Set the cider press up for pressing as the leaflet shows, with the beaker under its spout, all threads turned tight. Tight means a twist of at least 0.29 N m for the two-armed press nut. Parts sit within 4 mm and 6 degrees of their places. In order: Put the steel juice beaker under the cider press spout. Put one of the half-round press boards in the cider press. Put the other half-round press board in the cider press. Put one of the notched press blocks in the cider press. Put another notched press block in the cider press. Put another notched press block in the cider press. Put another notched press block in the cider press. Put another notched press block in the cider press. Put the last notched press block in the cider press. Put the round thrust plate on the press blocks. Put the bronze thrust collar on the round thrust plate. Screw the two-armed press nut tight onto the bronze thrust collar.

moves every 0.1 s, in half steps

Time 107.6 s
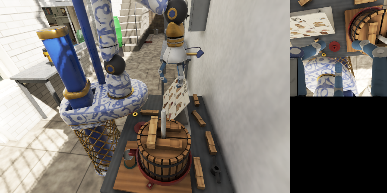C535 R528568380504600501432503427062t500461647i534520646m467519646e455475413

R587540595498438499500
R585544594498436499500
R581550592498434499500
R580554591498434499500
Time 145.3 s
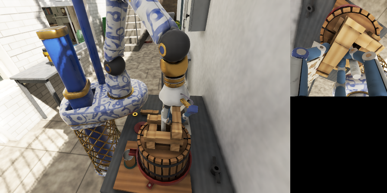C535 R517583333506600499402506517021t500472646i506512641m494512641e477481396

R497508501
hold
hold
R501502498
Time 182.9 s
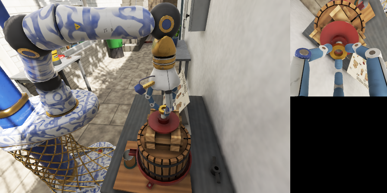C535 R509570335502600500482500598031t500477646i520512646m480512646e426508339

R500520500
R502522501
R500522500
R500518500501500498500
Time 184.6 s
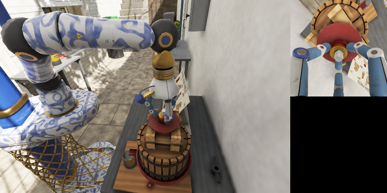C535 R509577335502600501482500598039t500473647i524514646m477514646e426510337

R500498500t500494500i505503500m495503500
R500494500i504503501
R499484502
R499474502i502501501
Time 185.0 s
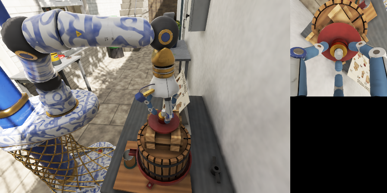C535 R509575335502600501482500598049t500467647i528516647m472516646e426509338

R500460500i501500500
R497450496
R485442486
R471438472499498502500t500497500i503502500m497502501
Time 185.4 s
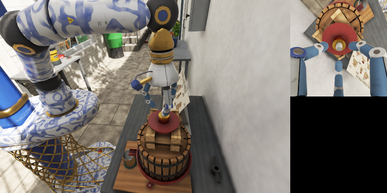C535 R507564333503600501482500598050t500467647i528516647m472516646e424506340

R454446453501494503500t500491500i508504500m492504500
R442462437501492503500i508504500e452486476
R432488430501490503500m494503500
R430512429499490502500
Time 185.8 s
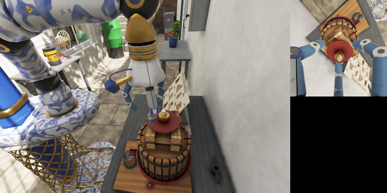C535 R494558320502600501476499597067t500458647i536520647m464520646e415503336

R439534438499492502500i501501500
R453550452501494503500
R470552470
R486544484500498500500
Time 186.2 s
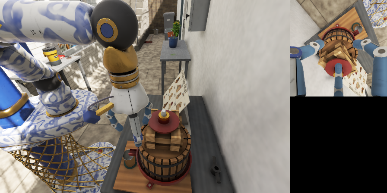C535 R485568311501600501472499596068t500458647i536521647m464521647e406503331

R494526495
hold
hold
R502498501
hold
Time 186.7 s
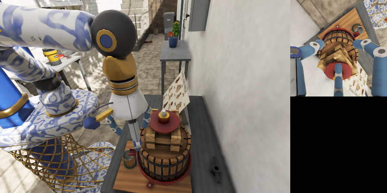C535 R485570310501600501472499596068t500458647i536521647m464521647e405503330

B503500500
B509501500
B516502500
B522503500
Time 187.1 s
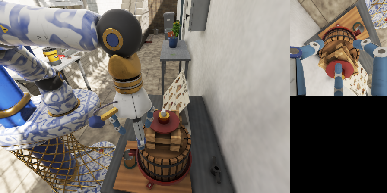C535 R488570311501600501472499596068t500458647i536521647m464521647e408503331

B527504500
B532505499
B537505499
B541506500
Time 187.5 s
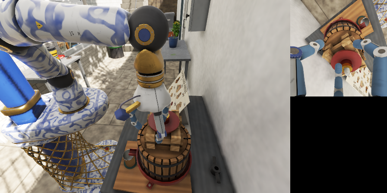C535 R501570316501600501472499596068t500458647i536521647m464521647e421503335

B544506500
B547506500
B548506499
B549507499
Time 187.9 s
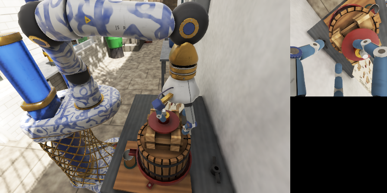C535 R520570322501600501472499596068t500458647i536521647m464521647e440503341

B548507499
B547507500
B545506500
B542506500
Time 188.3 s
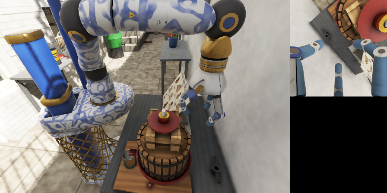C535 R539570328501600501472499596068t500458647i536521647m464521647e459503348

B538505500
B534505500
B529504499
B524503499
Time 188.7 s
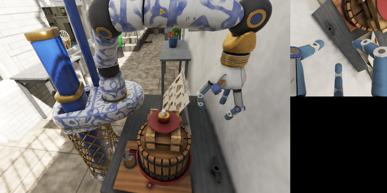C535 R553570333501600501472499596068t500458647i536521647m464521647e474503352

B518502500
B511502500
B505501500
hold
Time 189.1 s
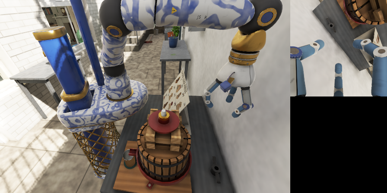C535 R558570334501600501472499596068t500458647i536521647m464521647e479503354

hold
hold
hold
R504480491
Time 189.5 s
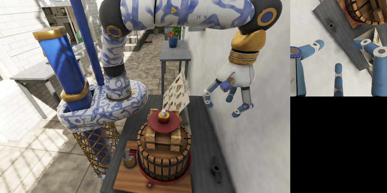C535 R558570334501600501472499596068t500458647i536521647m464521647e479503354

R510464480
R516468463
R522484446
R524510438
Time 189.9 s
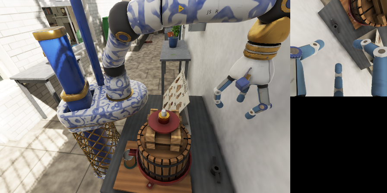C535 R562564325501600502472499596068t500458647i536521647m464521647e484507353

R521538444
R513572453
R505600467
R499618484e489538468
